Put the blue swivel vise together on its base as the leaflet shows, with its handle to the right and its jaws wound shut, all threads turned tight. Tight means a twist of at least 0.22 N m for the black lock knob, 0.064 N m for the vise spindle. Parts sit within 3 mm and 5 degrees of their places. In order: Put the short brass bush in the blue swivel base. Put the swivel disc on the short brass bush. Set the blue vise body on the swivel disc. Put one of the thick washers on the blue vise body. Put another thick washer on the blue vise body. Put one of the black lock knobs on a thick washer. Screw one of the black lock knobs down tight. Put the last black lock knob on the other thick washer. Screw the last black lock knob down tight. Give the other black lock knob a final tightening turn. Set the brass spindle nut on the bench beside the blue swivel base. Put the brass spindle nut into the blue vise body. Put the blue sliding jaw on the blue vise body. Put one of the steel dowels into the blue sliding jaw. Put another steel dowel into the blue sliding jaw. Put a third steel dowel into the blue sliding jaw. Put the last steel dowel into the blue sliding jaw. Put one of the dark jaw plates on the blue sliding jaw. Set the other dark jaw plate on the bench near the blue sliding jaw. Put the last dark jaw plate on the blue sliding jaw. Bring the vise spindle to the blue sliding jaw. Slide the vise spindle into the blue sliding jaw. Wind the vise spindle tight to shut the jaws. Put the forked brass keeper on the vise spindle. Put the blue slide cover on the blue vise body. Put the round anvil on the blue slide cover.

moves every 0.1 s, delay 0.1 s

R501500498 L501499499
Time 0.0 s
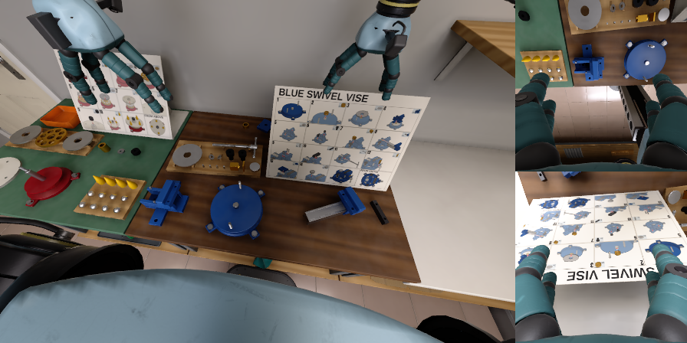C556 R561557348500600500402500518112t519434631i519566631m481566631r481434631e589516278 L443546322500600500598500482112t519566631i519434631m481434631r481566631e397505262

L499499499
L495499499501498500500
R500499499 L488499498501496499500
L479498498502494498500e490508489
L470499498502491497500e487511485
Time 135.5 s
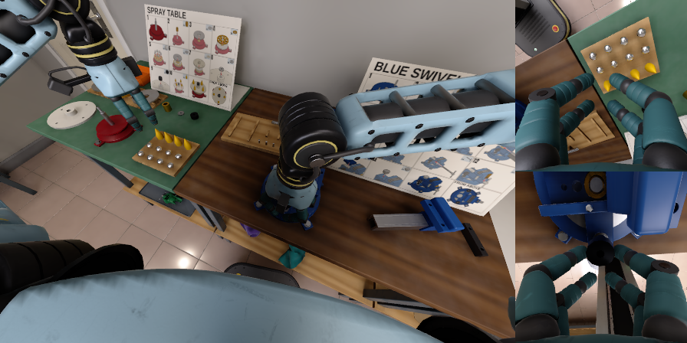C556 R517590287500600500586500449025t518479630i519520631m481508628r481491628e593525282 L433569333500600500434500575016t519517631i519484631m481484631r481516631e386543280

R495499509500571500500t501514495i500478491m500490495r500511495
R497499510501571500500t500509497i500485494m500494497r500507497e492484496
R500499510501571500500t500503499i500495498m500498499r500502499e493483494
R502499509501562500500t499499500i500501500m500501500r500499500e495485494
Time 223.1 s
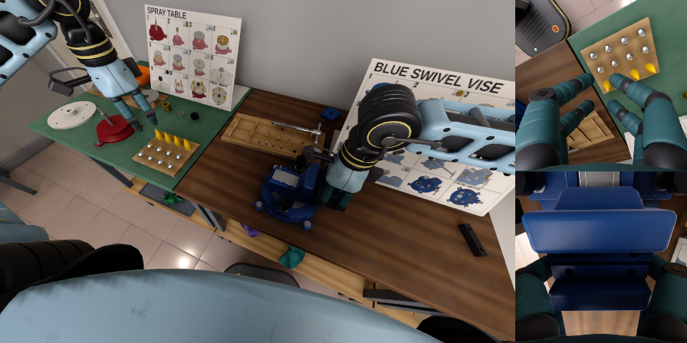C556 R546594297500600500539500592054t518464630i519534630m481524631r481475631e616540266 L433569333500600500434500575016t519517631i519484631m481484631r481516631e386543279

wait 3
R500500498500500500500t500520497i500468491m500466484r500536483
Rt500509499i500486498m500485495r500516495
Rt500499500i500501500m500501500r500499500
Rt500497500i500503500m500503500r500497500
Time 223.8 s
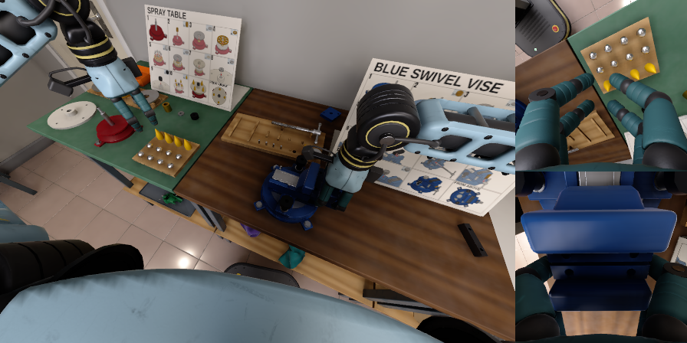C556 R546594297501600500539500592054t518464630i519535630m481524631r481474631e616540267 L433569333500600500434500575016t519517631i519484631m481484631r481516631e386543279

Rt500496500i500503500m500504500r500495500
Rt500487500i500512500m500522500r500479500
Rt500480500i500518500m500527499r500475499
Rt500485501i500516500m500521500r500480500
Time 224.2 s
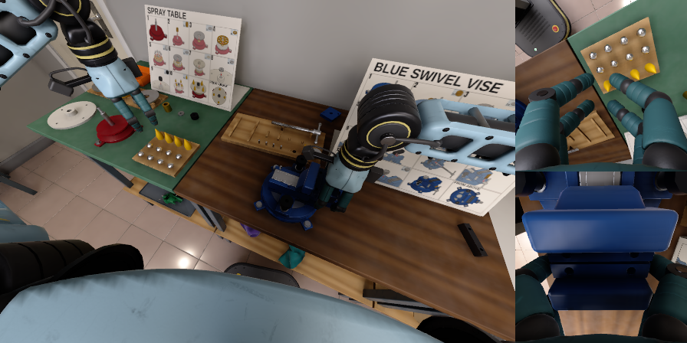C556 R546594297500600500539500592066t518458630i519540630m481531631r481468631e616540267 L433569333500600500434500575016t519517631i519484631m481484631r481516631e386543280

Rt500498501i500506501r500490500
Ri500499500m500503500r500497500
Rt500505500
hold
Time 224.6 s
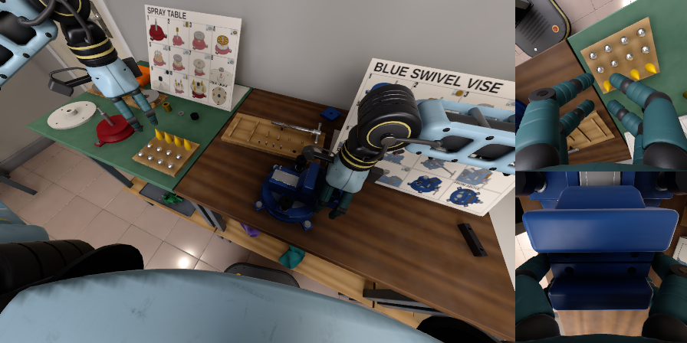C556 R546594297500600500539500592089t518447631i519553631m481551631r481449631e616540267 L433569333500600500434500575016t519517631i519484631m481484631r481516631e386543280

R500499499i500499500
R501492499
R501483499
R501468499
R500454500500501500500t500504500i500496500m500496500r500504500
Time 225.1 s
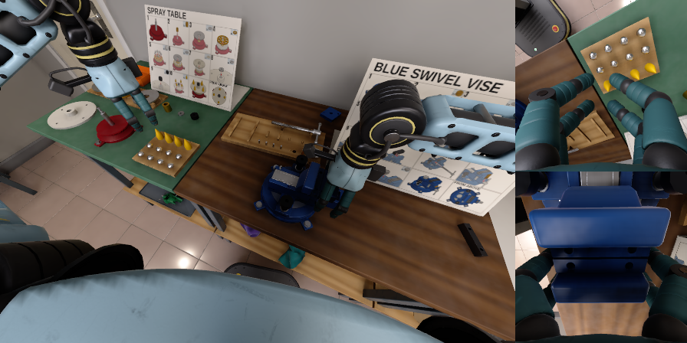C556 R546591297500600500539500592086t518449631i519551631m481551631r481449631e616539266 L433569333500600500434500575016t519517631i519484631m481484631r481516631e386543280

R496453506499509501500t500513500i500487500m500488500r500512500
R491461514499519501500m500488500r500512500
R487478522498528502500t500512500i500488500m500488500r500512500e483485514
R486493526498533502500t500512500i500488500m500488500r500512500e481489516
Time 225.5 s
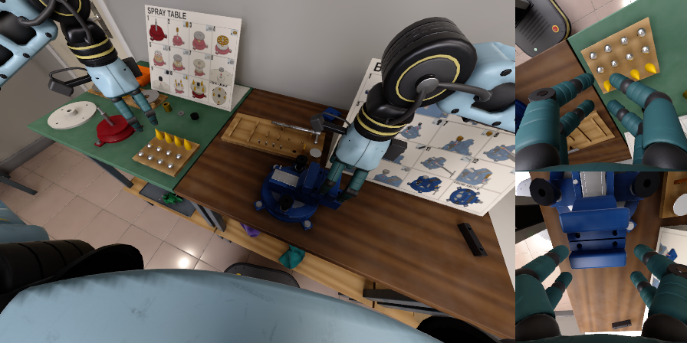C556 R545576300499600500548501588068t518459631i519542631m481543631r481457631e614533268 L433569333500600500434500575016t519517631i519484631m481484631r481516631e386543280

R485503527498535502500t500512500i500488500m500488500r500512500
R485507527498536501500t500512500i500488500m500488500r500512500
R485508528497536501500t500512500i500488500m500488500r500512500
R485508528497537501500t500511500i500488500m500488500r500512500
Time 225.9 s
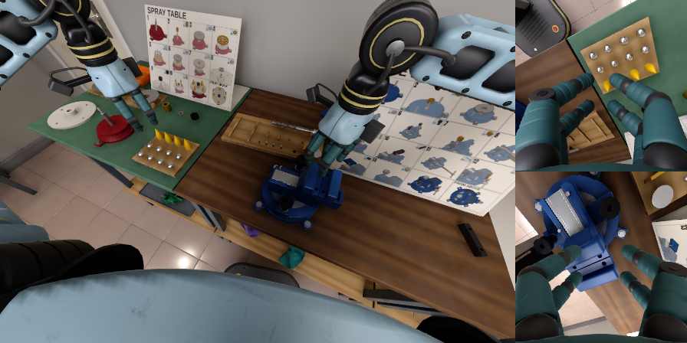C556 R540575308497600497577504564044t518471631i519531631m481532631r481468631e607530273 L433569333500600500434500575016t519517631i519484631m481484631r481516631e386543280

R484508528497537501500t500505500i500495500m500495500r500507500
R484508528497536501500t500504500i500495500m500495500r500505500
R485508528497536501500t500502499i500496499m500496499r500503499
R485508528497536501500t500508497i500488496m500488496r500511496e478499513
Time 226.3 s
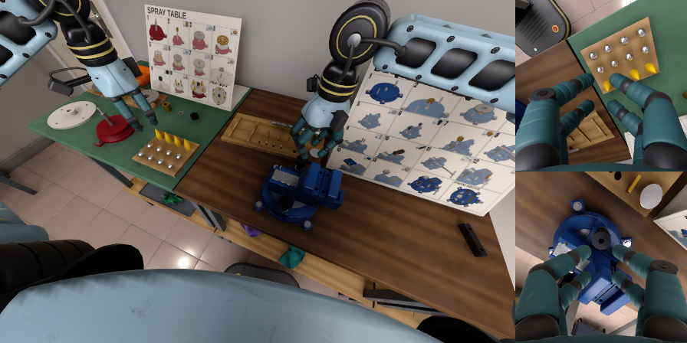C556 R533578320494600494598507517023t518482631i519520631m481521631r481480631e599530280 L433569333500600500434500575016t519517631i519484631m481484631r481516631e386543279

R485508527497536500500t500501499i500497499m500497499r500503499
R485508527496536500500t500505498i500491497m500491497r500509497
R485508528496536500500t500496502i500504502m500503502r500497502
R485509528495536500500t500497502
